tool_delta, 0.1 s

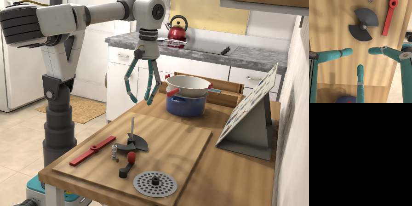R -6 362 1002, 0 100 1, -67 0 74, 40, tips 0 -26 199, 23 13 200, -23 13 199. Base. Camera 531, 3 35 94, 100 -8 0

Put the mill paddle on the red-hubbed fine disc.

R553481511500501498499t500500500i499500499m500500500 B500500500
